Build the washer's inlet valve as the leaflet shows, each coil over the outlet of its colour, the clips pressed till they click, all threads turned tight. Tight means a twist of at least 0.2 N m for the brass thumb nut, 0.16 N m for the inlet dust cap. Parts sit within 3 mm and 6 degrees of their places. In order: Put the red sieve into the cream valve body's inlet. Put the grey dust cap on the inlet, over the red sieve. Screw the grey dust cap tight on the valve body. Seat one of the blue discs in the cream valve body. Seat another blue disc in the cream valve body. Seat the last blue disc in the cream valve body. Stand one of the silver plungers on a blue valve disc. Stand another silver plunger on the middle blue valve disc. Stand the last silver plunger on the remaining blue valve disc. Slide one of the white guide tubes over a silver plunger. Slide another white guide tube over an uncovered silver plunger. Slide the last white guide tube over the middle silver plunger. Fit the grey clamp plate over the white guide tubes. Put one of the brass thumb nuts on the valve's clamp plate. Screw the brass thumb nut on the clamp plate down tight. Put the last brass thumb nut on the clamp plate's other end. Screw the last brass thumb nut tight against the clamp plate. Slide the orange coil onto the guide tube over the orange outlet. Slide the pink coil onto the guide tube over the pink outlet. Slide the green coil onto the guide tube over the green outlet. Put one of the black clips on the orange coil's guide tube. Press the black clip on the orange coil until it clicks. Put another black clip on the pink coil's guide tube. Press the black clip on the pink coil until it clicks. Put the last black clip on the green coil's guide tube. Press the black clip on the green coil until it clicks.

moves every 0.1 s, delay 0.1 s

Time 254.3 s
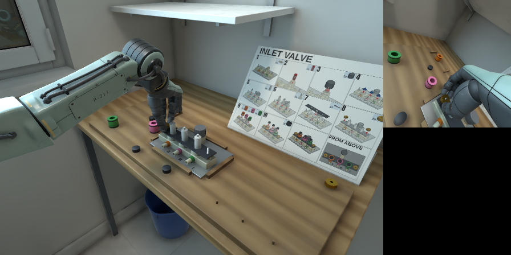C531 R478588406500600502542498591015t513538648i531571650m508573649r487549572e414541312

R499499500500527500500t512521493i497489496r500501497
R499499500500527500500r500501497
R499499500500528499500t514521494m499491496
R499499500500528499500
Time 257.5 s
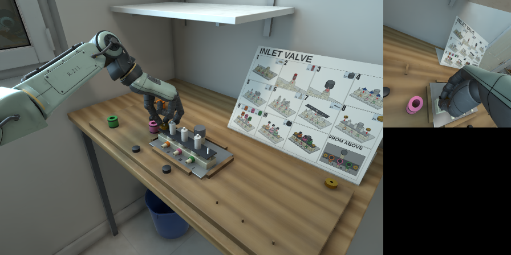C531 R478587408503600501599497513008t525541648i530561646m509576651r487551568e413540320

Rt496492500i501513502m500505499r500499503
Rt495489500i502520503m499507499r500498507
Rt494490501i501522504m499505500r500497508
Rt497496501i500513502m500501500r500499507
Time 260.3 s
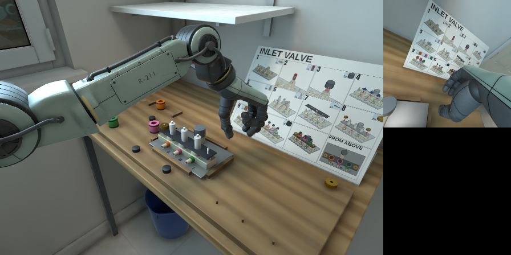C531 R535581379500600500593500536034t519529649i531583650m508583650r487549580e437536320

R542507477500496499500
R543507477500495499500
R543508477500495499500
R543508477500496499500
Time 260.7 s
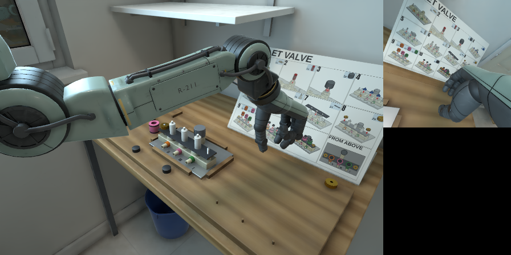C531 R554584369500600500590500543034t519529649i531583650m508583650r487549580e451530320

R541508478500496500500
R539509479500496500500
R534510482500496499500
R529510485500496499500
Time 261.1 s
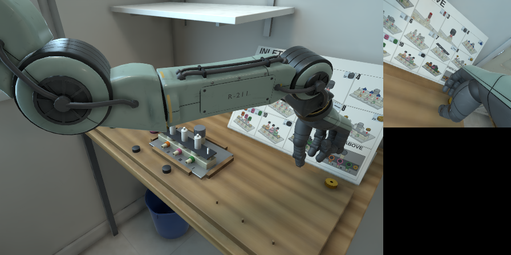C531 R575589359499600500587501549034t519529649i531583650m508583650r487549580e468520319

R522510488500496499500
R515511493500497499500
R508510497500498500500
R503506499
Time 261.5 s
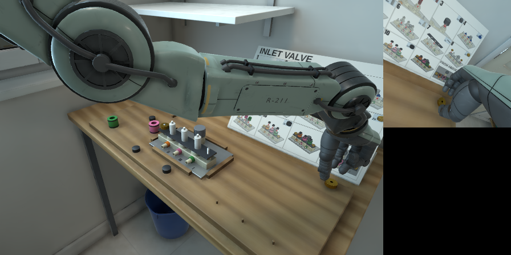C531 R582593355499600500584501554034t519529649i531583650m508583650r487549580e479510318

R500503500
hold
hold
hold
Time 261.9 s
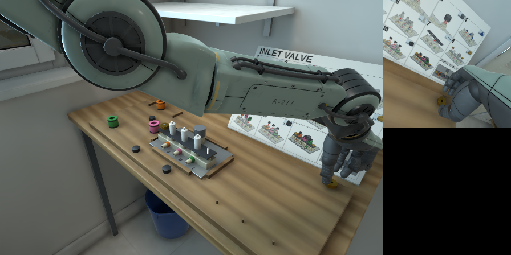C531 R582594355500600500584501554034t519529649i531583650m508583650r487549580e480509318

hold
hold
R500508500
R501515500
R501514500
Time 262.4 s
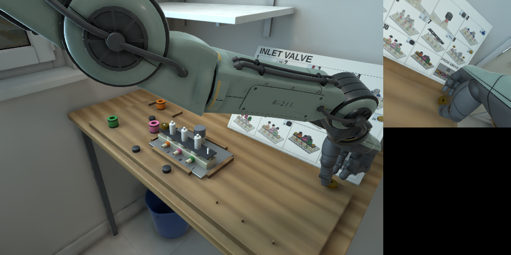C531 R582598355499600500584501554034t519529649i531583650m508583650r487549580e483506319

R500509499t500502500i500499500m500499500
Rt500505500i500495500m500495500
R500501500500499499500t500505500
Rt500505500i500495500m500495500
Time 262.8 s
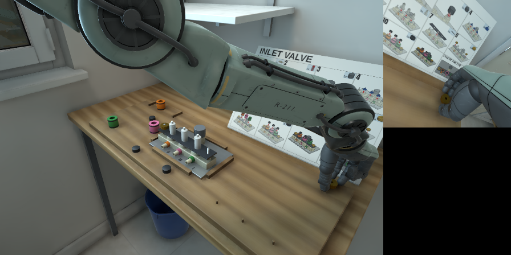C531 R583600355500600500584500554026t519533649i531578650m508579650r487549580e485503319

R500500500t500505500i500495500m500495500
Rt500504500i500495500m500495500
Rt500505500i500495500m500495500
Rt500501500i500499500m500495500
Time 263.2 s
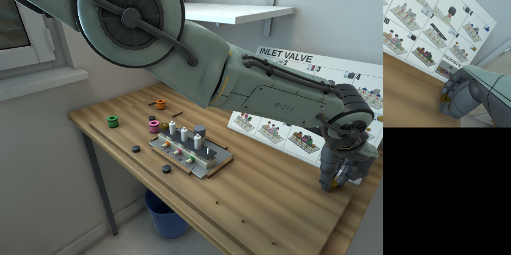C531 R583600355500600500584500554019t519536649i531574650m508574650r487549580e485504319

Rt500504499i499499499m500499499
Rt501508498i499497499m500498499r500500497
Rr500500496
Rm500498499
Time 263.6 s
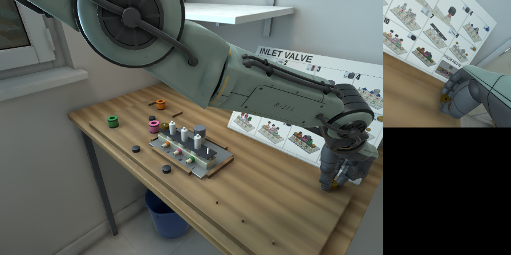C531 R583600355500600500584500554018t520537649i531574650m508573650r487549577e485504319

Rr500500497
Rt500507498r500500497
Rm500497499r500500497
Rt500509498i499496499r500501497
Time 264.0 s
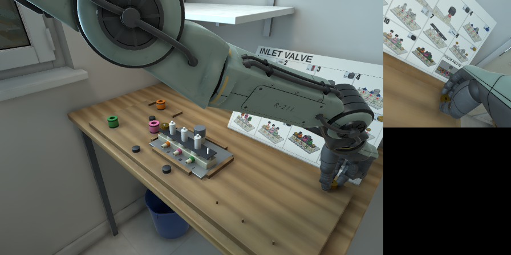C531 R583600355500600500584500554017t520537649i531574650m508573650r487549573e485504319

R500497500r500501497
R499493501r500501497
R496487501500497500500m500496498r500501497
R492482502500494500500
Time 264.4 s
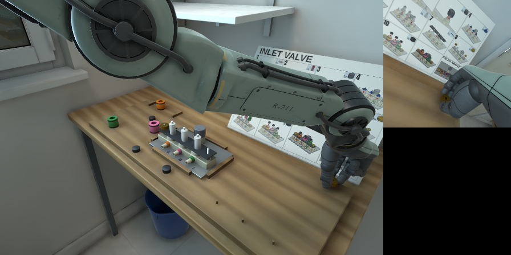C531 R582597355500600500583500556017t519538649i531574650m508574650r487550569e481508318

R485482504500494500500
R479485506500493501500r500501499
R475487507500492501500
R470488510500491500500
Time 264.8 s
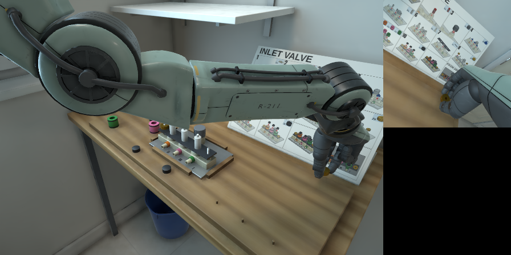C531 R572589358501600499575500566017t519537649i531574650m508573650r487551568e470519317

R462489512501490501500
R457490513501488501500
R455491513500488501500
R454492514500488501500
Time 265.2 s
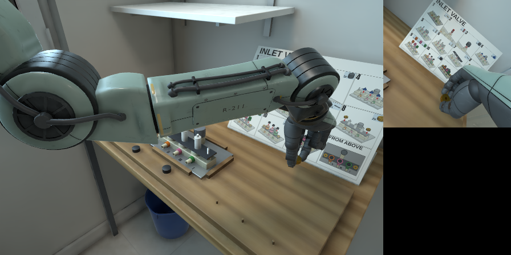C531 R553584363501600500563499578017t519537649i531574650m508573650r487551568e455529315

R455492515500488501500
R455492514500488501500
R454492514500488502500
R454492514500488502500
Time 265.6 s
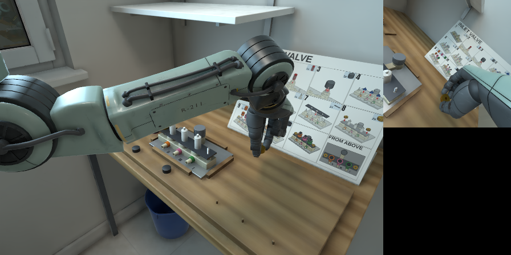C531 R532580368501600500548500588017t519537649i531574650m508573650r487551568e442535314

R455492514500487501500
R458494513500487501500
R462496512500488501500
R470498510500488501500
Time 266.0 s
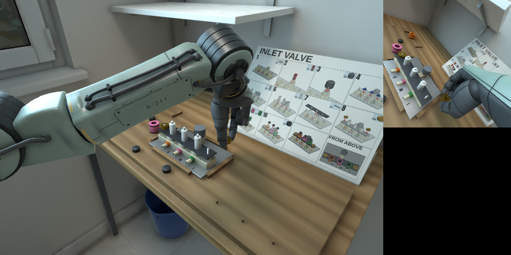C531 R516578372501600500533500594017t520537649i531574650m508573650r487551568e431539312

R479501507500488502500
R488503504500491502500
R495503502501496501500
hold
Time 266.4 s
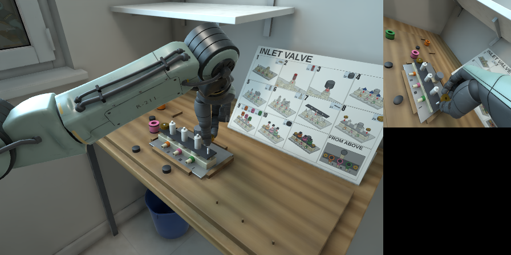C531 R509579374500600500520500598017t519537649i531574650m508573650r487551568e430539312

R499501500500499501500
hold
R500499500500500500500
hold
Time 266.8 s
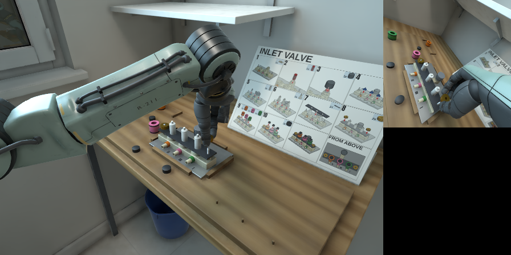C531 R509579374500600500520500598017t519537649i531574650m508573650r487551568e430539312

R500500500
hold
hold
R500505499501500501500
R501510498502500502500
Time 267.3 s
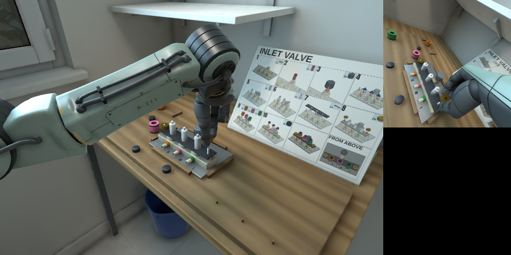C531 R509580374499600501520499598017t519537649i531574650m508573650r487551568e430539312

R501510499
R500508500
R499506500
R499505500
